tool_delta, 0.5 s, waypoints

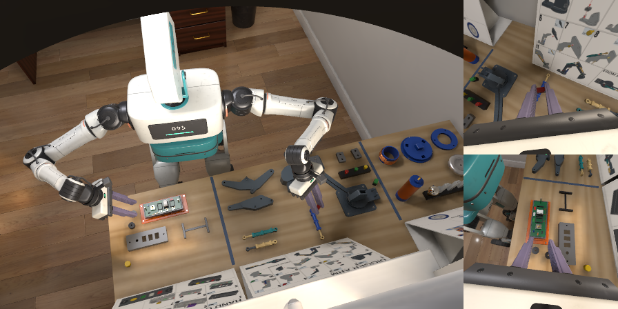R -386 1210 481, 49 87 10, 20 0 -98, 39. L 287 1171 466, 38 86 -34, -67 0 -74, 21. Base. Camera 2062, -1 86 51, 100 2 0

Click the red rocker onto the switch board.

R500500500500500500500 L401590436466499558479 B500500500
